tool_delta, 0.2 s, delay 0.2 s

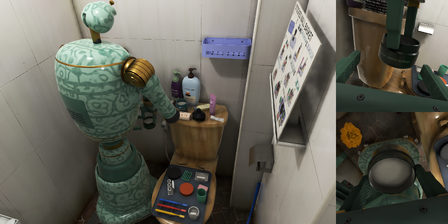R -196 952 1207, -7 99 -12, 85 -1 -53, 77. L -254 988 1226, 99 0 -11, -11 1 -99, 106. Base. Camera 1228, -4 60 80, 100 7 0

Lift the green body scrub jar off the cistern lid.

R497492504501501500490 L500500500
